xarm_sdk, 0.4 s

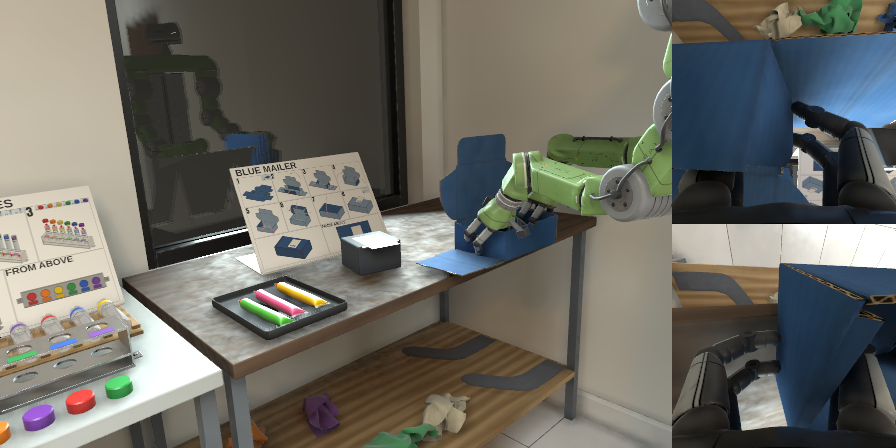R 572 -209 13, 19 31 -93, -11 95 30, 6, tips 18 -10 127, 18 12 128, -18 10 129, -18 -12 127. L 566 39 36, 55 -4 -83, 7 100 1, 2, tips 18 14 141, 18 -4 137, -18 -6 134, -18 6 135. Base. Camera -193 1085 426, 77 -59 -24, -62 -78 -7
right.set_servo_cartesian([571.8, -209.3, 12.8, 162.2, 12.6, -177.7])
right.set_gripper_position(41)
right.move_thumb(18.3, -10.0, 126.9)
right.move_index(18.4, 12.1, 127.6)
right.move_middle(-18.4, 10.4, 129.0)
right.move_ring(-18.4, -11.5, 126.9)
left.set_servo_cartesian([565.8, 39.2, 36.1, 179.5, 33.8, 175.5])
left.set_gripper_position(14)
left.move_thumb(18.0, 14.5, 141.1)
left.move_index(18.4, -3.6, 136.9)
left.move_middle(-18.4, -6.5, 134.5)
left.move_ring(-18.4, 6.3, 134.8)
base.move(0.0, 0.0, 0.0)

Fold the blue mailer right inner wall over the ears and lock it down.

right.set_servo_cartesian([569.4, -208.8, 5.9, 161.3, 12.7, -177.4])
right.set_gripper_position(0)
right.move_thumb(18.2, 1.1, 122.9)
right.move_index(17.4, -12.7, 108.8)
right.move_middle(-19.4, -13.7, 104.8)
right.move_ring(-19.4, 9.3, 115.9)
left.set_servo_cartesian([566.2, 38.9, 35.7, 179.6, 33.8, 175.5])
left.set_gripper_position(271)
left.move_thumb(18.0, 28.4, 128.1)
left.move_index(18.4, -27.0, 130.6)
left.move_middle(-18.4, -34.5, 126.9)
left.move_ring(-18.4, 34.0, 127.6)
base.move(0.1, -0.1, 0.0)
